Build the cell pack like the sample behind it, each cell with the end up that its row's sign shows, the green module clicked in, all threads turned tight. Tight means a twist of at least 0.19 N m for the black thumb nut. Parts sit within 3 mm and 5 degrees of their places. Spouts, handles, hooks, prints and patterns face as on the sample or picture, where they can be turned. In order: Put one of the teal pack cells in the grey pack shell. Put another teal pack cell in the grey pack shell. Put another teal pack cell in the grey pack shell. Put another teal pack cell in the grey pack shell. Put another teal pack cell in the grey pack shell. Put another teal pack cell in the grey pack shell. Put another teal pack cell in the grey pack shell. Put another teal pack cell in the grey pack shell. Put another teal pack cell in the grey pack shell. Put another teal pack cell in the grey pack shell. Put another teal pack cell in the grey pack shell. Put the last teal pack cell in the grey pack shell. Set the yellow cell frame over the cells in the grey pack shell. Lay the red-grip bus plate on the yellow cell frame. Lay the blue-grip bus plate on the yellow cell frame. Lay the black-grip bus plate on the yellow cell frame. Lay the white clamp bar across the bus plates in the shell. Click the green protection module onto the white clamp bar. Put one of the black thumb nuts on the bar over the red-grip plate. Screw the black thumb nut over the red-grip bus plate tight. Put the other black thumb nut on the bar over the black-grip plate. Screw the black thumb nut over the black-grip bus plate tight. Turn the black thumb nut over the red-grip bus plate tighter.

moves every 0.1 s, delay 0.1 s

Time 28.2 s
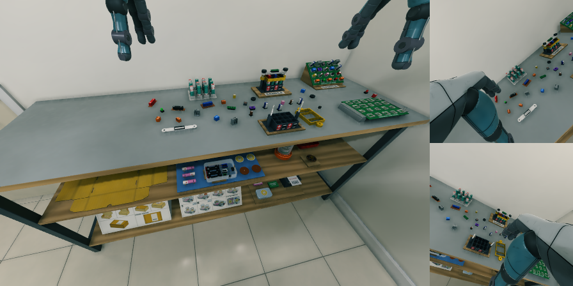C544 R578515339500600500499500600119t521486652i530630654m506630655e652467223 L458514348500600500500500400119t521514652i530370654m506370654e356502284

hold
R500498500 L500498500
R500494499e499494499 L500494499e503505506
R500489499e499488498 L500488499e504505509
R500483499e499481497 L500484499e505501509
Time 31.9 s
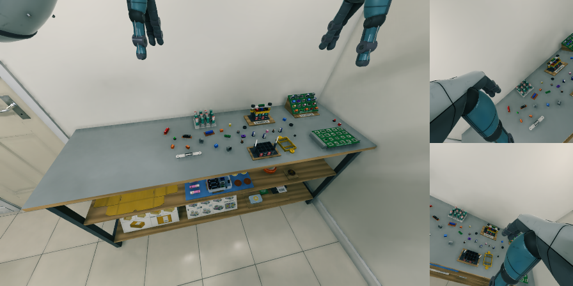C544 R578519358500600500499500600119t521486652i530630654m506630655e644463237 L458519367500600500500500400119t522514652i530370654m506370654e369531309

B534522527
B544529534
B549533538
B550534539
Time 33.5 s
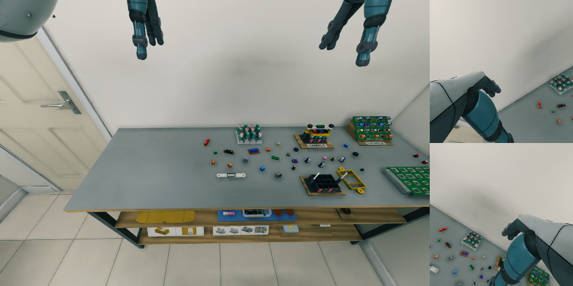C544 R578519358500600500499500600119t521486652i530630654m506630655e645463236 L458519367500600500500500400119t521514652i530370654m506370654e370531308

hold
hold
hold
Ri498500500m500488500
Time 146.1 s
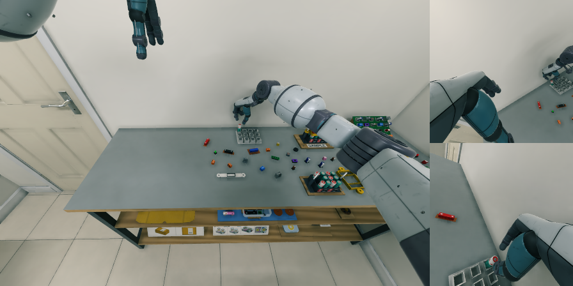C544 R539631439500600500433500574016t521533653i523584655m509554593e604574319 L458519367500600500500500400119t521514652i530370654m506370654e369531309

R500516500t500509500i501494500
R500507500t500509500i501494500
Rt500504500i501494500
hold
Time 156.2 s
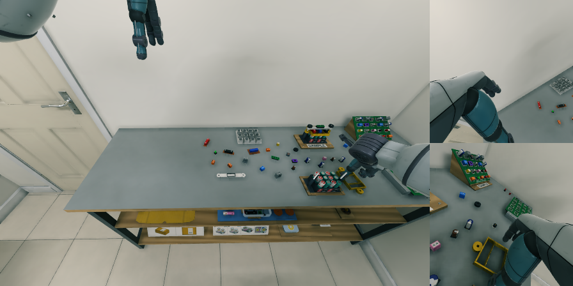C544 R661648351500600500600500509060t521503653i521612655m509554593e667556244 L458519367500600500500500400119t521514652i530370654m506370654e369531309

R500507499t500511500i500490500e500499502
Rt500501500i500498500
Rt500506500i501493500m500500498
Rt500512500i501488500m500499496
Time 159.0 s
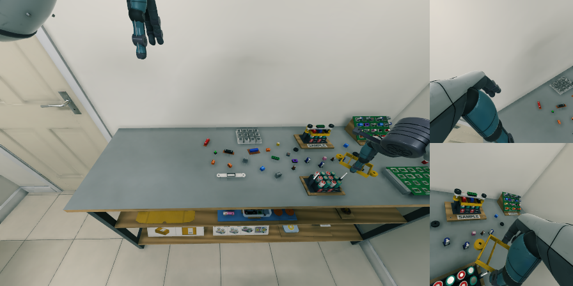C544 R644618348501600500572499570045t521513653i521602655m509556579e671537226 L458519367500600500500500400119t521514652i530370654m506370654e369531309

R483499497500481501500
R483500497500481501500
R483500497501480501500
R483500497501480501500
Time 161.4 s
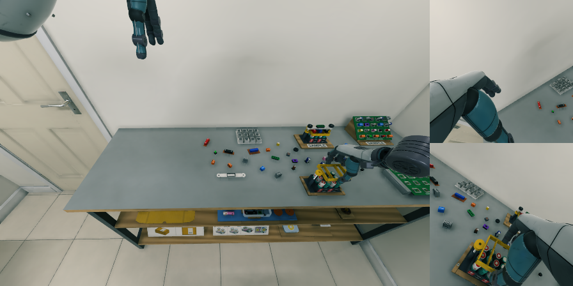C544 R623626344501600500500500600046t521513653i521602655m509556579e671533220 L458519367500600500500500400119t521514652i530370654m506370654e369531309

R501505500
R501512500
R500519500
R500521500t501513499i502487499
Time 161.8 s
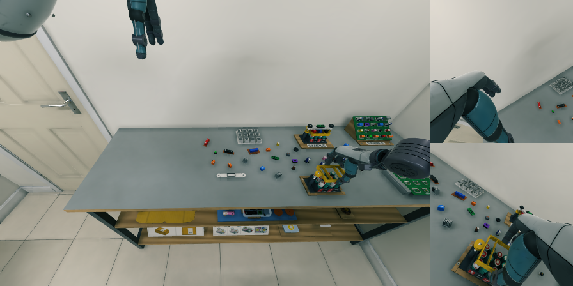C544 R624629344501600500500500600046t521513653i521602655m509556579e671533221 L458519367500600500500500400119t521514652i530370654m506370654e369531309

R500518500t500504500i500496500
R500513500t500499500i500501500
hold
R500502499t500499500i500501500
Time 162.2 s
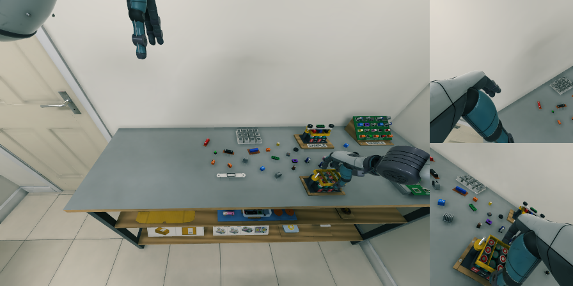C544 R624636344501600500500500600048t521511653i521603655m509556579e671536223 L458519367500600500500500400119t521514652i530370654m506370654e369531309

hold
Rt500497500i500503500
Rt500494500i500507500m500499504
Ri500508500m500500507
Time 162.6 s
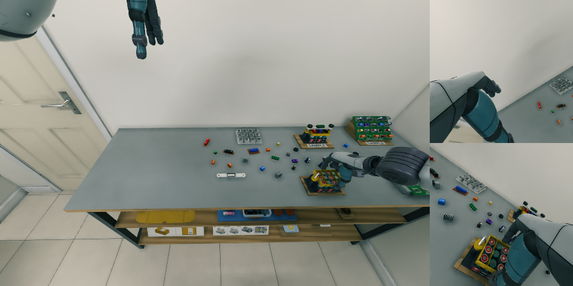C544 R624636344501600500500500600051t521510653i521605655m509556579e671536223 L458519367500600500500500400119t521514652i530370654m506370654e369531309

Ri500505500m500501509
Rm500500508
Rm500500506
R500496501t501500500m500499505
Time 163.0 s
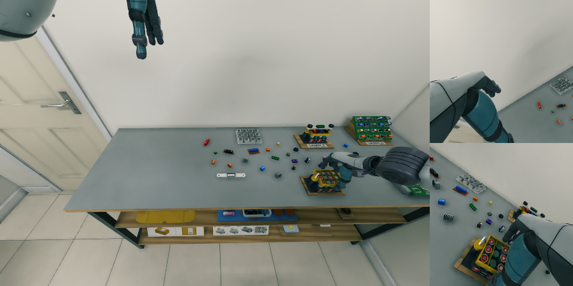C544 R624636344501600500500500600058t521505653i521612655m509555589e671536223 L458519367500600500500500400119t521514652i530370654m506370654e369531309

R500490501
R499480501i500499500
R498472501
R493468504
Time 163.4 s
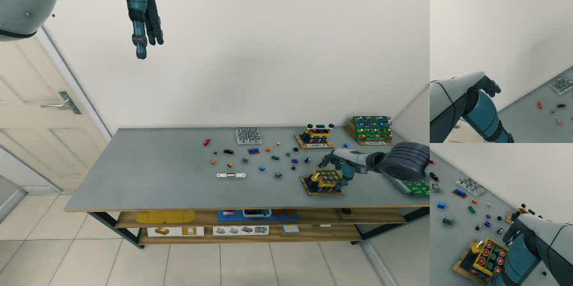C544 R623630344501600500500500600058t521505653i521611655m509555592e671535222 L458519367500600500500500400119t521514652i530370654m506370654e369531309

R484469509500501500500i501500500
R476477513500502500500t500504500i501497500
R470487517500503500500t500507500i500494500
R462495521500503500500t500510500i500491500
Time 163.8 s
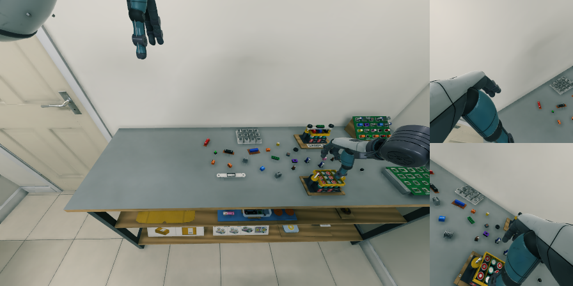C544 R616619348501600500502500600055t522506653i522610655m509555592e671535224 L458519367500600500500500400119t521514652i530370654m506370654e369531309

R455502525500504500500t500505500i500496500e493532544
R451506527500504500500t500504500i500496500
R448507529501504500500t500499500i500499500
R447509527500504500500t500503500i500495500
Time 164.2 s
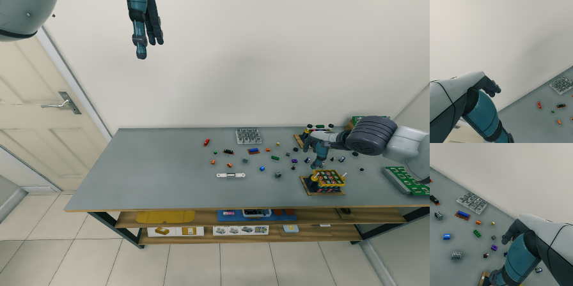C544 R598620358500600500507500600045t522514653i522603655m509555592e669547240 L458519367500600500500500400119t521514652i530370654m506370654e369531309

R450509527500504500500t500504500
R449508527500504500500i500495500e474532552
R450509527501504500500t500511499i501489499m500500497e471529551
R449508527501504499500t500501500i500499500m500500501e468528550
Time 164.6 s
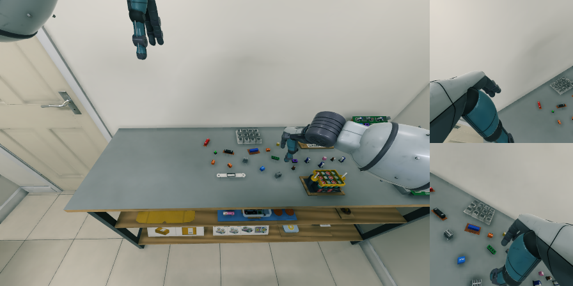C544 R577624370500600499513501599039t522517653i522598655m509555592e660562262 L458519367500600500500500400119t521514652i530370654m506370654e369531309

R449510526500504499500i500502500e464528549
R449508527501504500500e462525546
R450508527501504500500e460522544
R450509526500504500500e457521542
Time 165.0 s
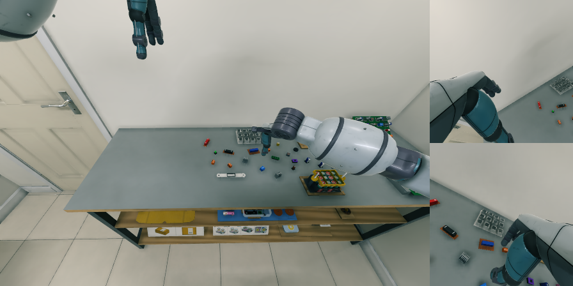C544 R556628381500600500519500598037t522518653i522598655m509555593e645573282 L458519367500600500500500400119t521514652i530370654m506370654e369531309

R450508527500504500500e455518540
R450509527501504500500e453516538
R449509526501504500500e452514535
R449508526501504500500e450512533
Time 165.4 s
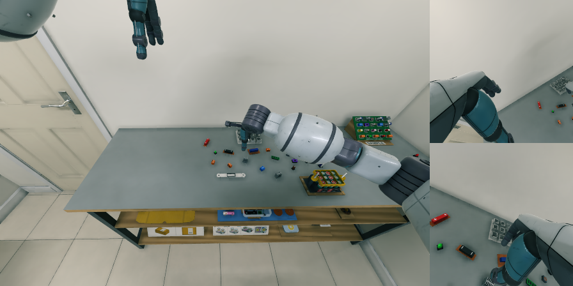C544 R535631393500600499525501597038t522518653i522598655m509555593e627581299 L458519367500600500500500400119t521514652i530370654m506370654e369531309

R450507527501504500500e448510531
R450509526501504499500e447509529
R450509527501504500500e446507526
R450509527501504500500e445504524
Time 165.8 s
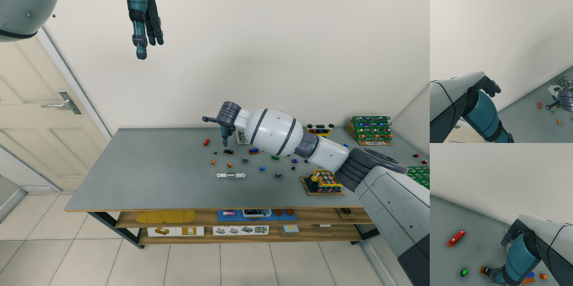C544 R514635404500600499531501595038t522518653i522598655m509555593e605585313 L458519367500600500500500400119t521514652i530370654m506370654e369531309

R451508527501504500500e444502521
R454509524501504500500e447502517
R461509521501503500500e453501513
R473511515501502500500e467502507
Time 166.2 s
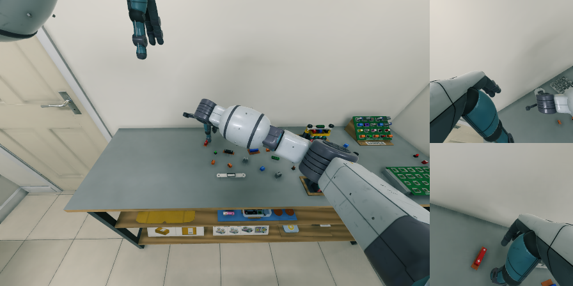C544 R494638415500600499536501593038t522518653i522598655m509555593e582586322 L458519367500600500500500400119t521514652i530370654m506370654e369531309

R485512509
R495510504
hold
hold
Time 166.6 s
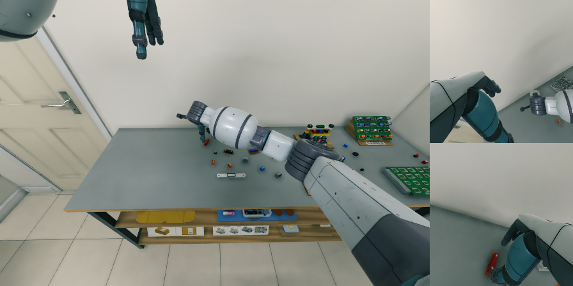C544 R488642418500600499538500593038t522518653i522598655m509555593e571587324 L458519367500600500500500400119t521514652i530370654m506370654e369531309

hold
R500501500
R500505498
R500510497
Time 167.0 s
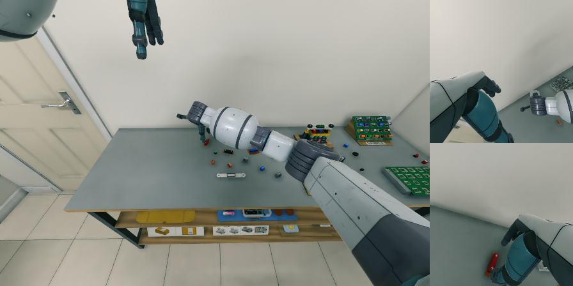C544 R488642418500600500537500593038t522518653i522598655m509555593e572588324 L458519367500600500500500400119t521514652i530370654m506370654e369531309

R500515497
R499518498t500502500i500499500
R499517498t500506500i500495500
R499513499t500509500i500492500
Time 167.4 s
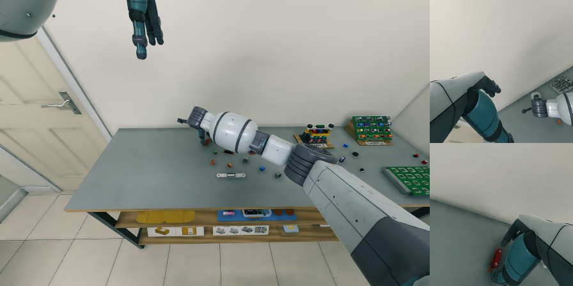C544 R488649417500600500538500593037t522519653i522597655m509555593e571590323 L458519367500600500500500400119t521514652i530370654m506370654e369531309

R500507500t500505500
Rt500503500i500497500m500500499
Rt500507499i501493499m500499496
Rt500511498i501489498
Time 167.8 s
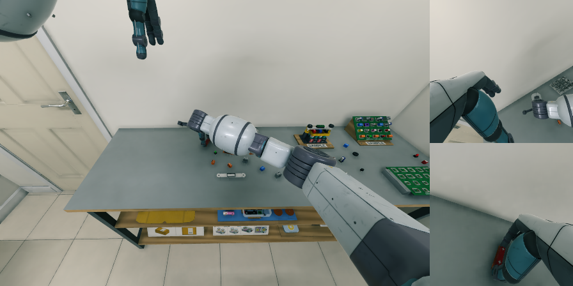C544 R488651417500600500537500593028t522525653i522591655m509555593e571592322 L458519367500600500500500400119t521514652i530370654m506370654e369531309

Rm500499496
Rt501512498i502489498m500500496
R500499500m500500496
R500494500m500500496e502495502
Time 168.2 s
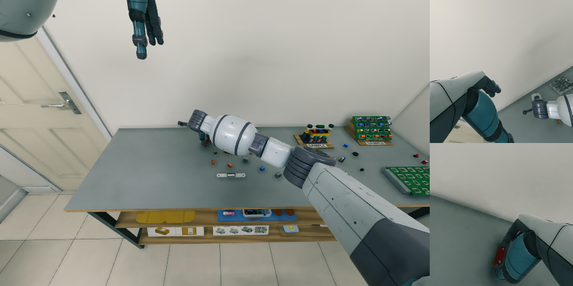C544 R488652417500600500537500593025t521526653i522590654m509554587e571592322 L458519367500600500500500400119t521514652i530370654m506370654e369531309

R501487500i501489498m500500496e504492503
R503479499e507491503
R505475497m500500496e510491503
R510475494500499500500e516491501
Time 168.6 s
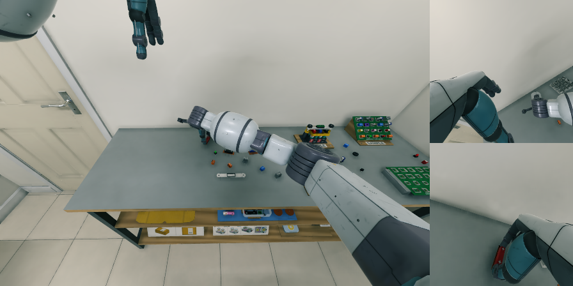C544 R489645416500600500537500593025t521526653i522590654m509554583e572590323 L458519367500600500500500400119t521514652i530370654m506370654e369531309

R515478492500498500500
R520482490m500501498
R524486487499498500500
R531489483499497500500
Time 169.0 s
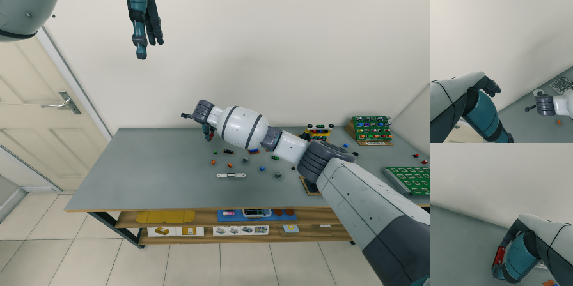C544 R495637413500600501536499593025t521526653i522590654m509554580e580587322 L458519367500600500500500400119t521514652i530370654m506370654e369531309

R538490479500497500500e546496485
R546492474500496500500e553495480
R550492472499496500500e556494476
R551493471499496500500e555494472
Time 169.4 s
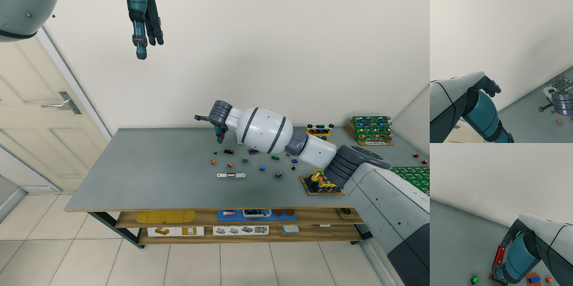C544 R512633403500600501530499595025t521526653i522590654m509555579e599586316 L458519367501600500500500400119t521514652i530370654m506370654e369531309

R551493472499496501500e554492470
R551492472499496500500e553490467
R551494472499496500500e551488465
R551492472499495500500
